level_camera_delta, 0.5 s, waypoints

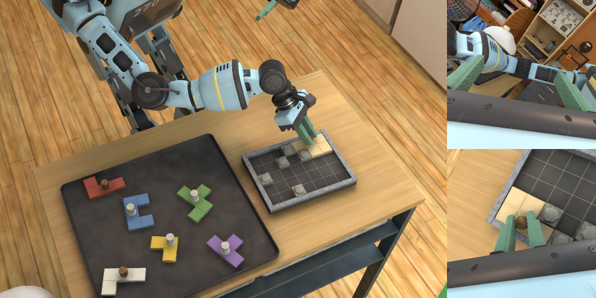R 238 1117 897, 53 80 -29, -48 0 -88, 18. L 52 859 1140, -58 7 -81, -77 -36 52, 110. Base. Camera 1984, 0 79 61, 100 0 0

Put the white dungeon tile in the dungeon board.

R500498500500500500515 L500500500
